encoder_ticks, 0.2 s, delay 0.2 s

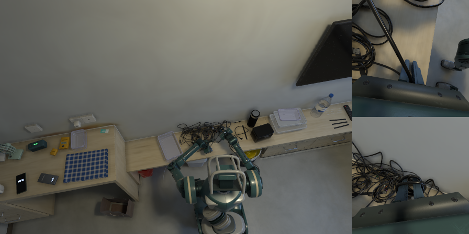R joints 26 17 -26 103 15 -57 -9, 609 -116 147, 84 29 -45, 46 -82 34, 14. L joints 47 20 -62 88 65 -73 -32, 462 -19 21, 2 -47 -88, -100 -6 1, 8. Torso joints 81. Base. Camera -318 226 1998, 51 2 -86, -8 -99 -7
2343,2243,1757,3224,2215,1403,1951,14,2588,2275,1341,3049,2788,1220,1683,8,81,0,0,2048

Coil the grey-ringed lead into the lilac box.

2351,2246,1759,3217,2209,1394,1947,0,2577,2286,1340,3061,2782,1228,1688,8,81,0,0,2048
